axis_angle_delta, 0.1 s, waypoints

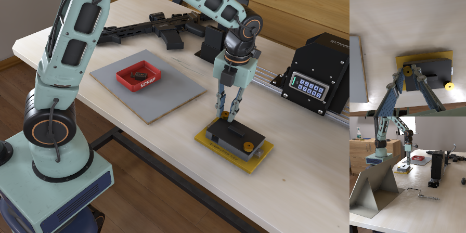R 439 -212 71, 0 0 -100, 16 -99 0, 24. Base. Camera -205 -543 697, 57 46 -68, 65 -76 4

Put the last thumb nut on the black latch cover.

position: 0.0 0.0 -0.2; rotation: -0.12 0.52 0.85 0.5; gripper: 3.6
base: 0.0 0.0 0.0
